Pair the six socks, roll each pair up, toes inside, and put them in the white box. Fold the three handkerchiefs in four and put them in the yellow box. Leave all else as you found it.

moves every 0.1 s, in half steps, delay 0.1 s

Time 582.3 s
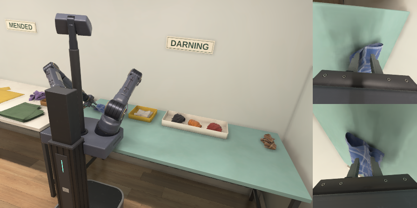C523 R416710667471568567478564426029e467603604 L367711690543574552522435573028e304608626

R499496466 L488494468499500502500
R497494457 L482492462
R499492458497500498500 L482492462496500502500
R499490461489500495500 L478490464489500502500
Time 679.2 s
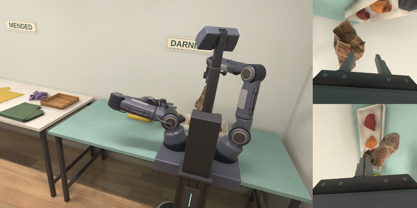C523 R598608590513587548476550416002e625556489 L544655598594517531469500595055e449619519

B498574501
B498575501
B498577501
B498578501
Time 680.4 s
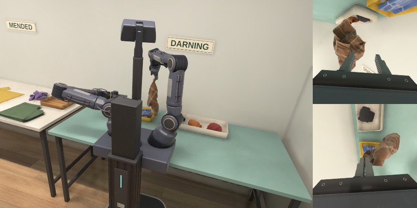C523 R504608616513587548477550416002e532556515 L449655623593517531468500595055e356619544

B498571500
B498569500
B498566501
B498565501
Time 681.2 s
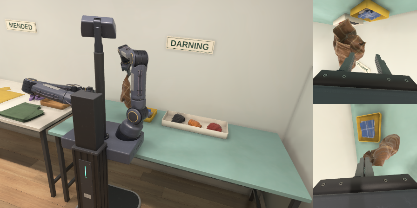C523 R451608630513587548477550416002e479556529 L397655637593517532468500595055e302619557

B499547500
B498543500
B499539501
B499534501
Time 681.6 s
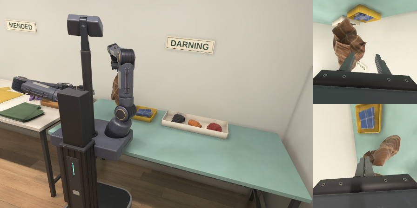C523 R433608635513587548477550416002e459556535 L378655642593517532468500595055e283619563

B499530501
B499525500
B500520500
B500516500
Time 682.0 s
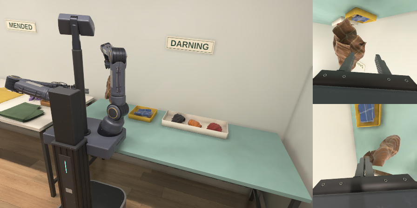C523 R421608638513587548478550416002e447556538 L366655645593517532467500595055e270619565

B500511500
B500506500
hold
hold
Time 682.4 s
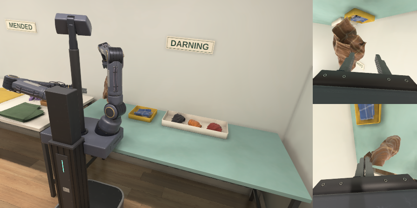C523 R417608639513587548478550416002e442556539 L363655646593517532467500595055e266619567

hold
hold
hold
hold
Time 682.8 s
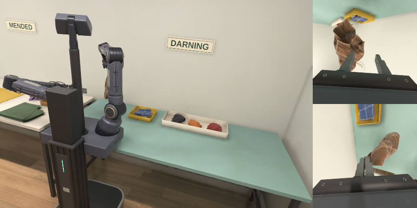C523 R418608639513587548478550416002e442556539 L363655646593517532467500595055e266619567

hold
hold
hold
hold
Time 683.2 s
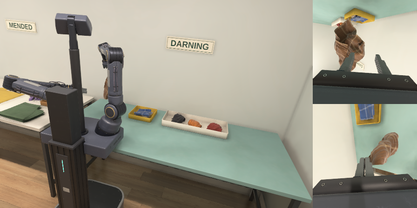C523 R418608639513587548478550416002e442556539 L363655646593517532467500595055e266619567

hold
hold
hold
hold
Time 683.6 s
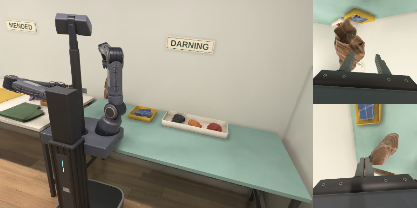C523 R418608639513587548478550416002e442556539 L363655646593517532467500595055e266619567

hold
hold
hold
hold
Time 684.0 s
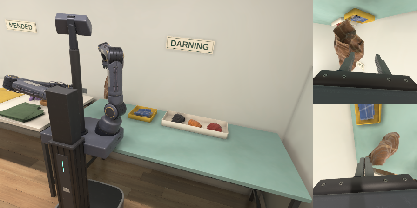C523 R418608639513587548478550416002e442556539 L363655646593517532467500595055e266619567

hold
hold
hold
hold
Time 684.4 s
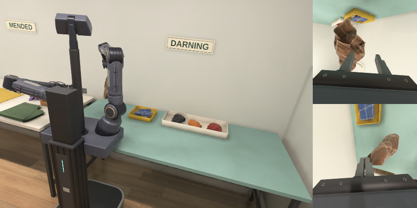C523 R418608639513587548478550416002e442556539 L363655646593517532467500595055e266619567

hold
hold
hold
hold
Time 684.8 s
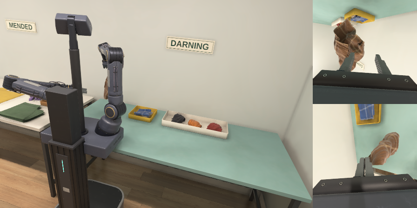C523 R418608639513587548478550416002e442556539 L363655646593517532467500595055e266619567

hold
hold
hold
hold
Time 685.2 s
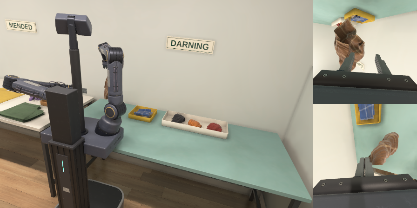C523 R418608639513587548478550416002e442556539 L363655646593517532467500595055e266619567

hold
hold
hold
hold
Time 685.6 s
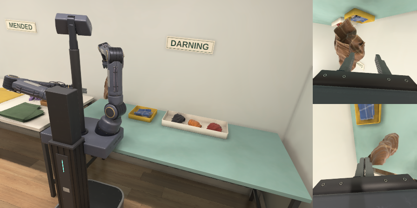C523 R418608639513587548478550416002e442556539 L363655646593517532467500595055e266619567

hold
hold
hold
hold
hold
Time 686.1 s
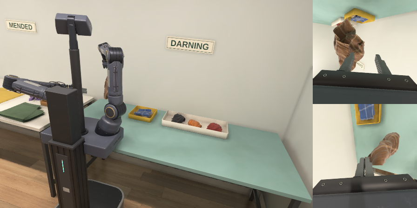C523 R418608639513587548478550416002e442556539 L363655646593517532467500595055e266619567

hold
hold
hold
hold
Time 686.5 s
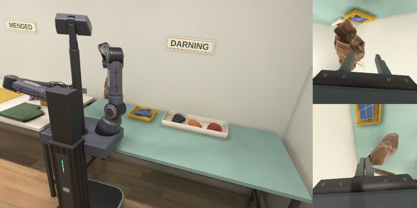C523 R418608639513587548478550416002e442556539 L363655646593517532467500595055e266619567

hold
hold
hold
hold
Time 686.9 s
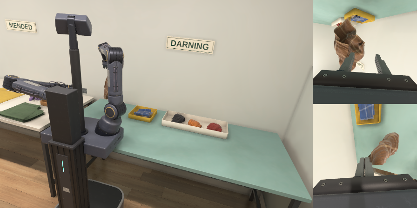C523 R418608639513587548478550416002e442556539 L363655646593517532467500595055e266619567

hold
hold
hold
hold
hold
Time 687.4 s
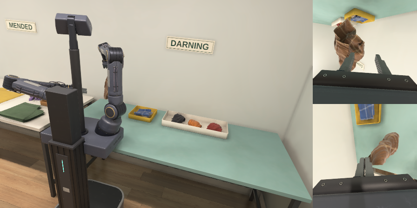C523 R418608639513587548478550416002e442556539 L363655646593517532467500595055e266619567

hold
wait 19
R501500506500492500500
R501500513500482500500
R501502517500478500500
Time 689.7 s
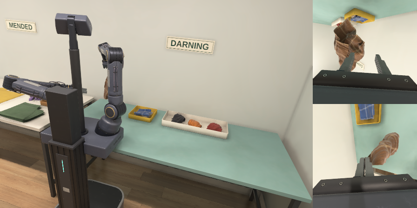C523 R417608640512587548479550416002e442556540 L363655646593517532467500595055e266619567

R499500516502478501500
R499502516502478501500
R499500516502478501500
R501500517500478500500
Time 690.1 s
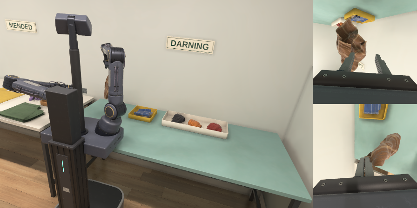C523 R417609644504587550493550414002e444556542 L363655646593517532467500595055e266619567

R499500516500478500500
R499502516500478500500
R497502515502478501500
R500502514502478501500
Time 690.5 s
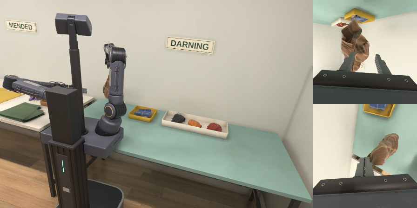C523 R417609648496587549507549413002e446557545 L363655646593517532467500595055e266619567

R500500514500478500500
R500500514500480500500
R497502515500480500500
R499502516502478501500
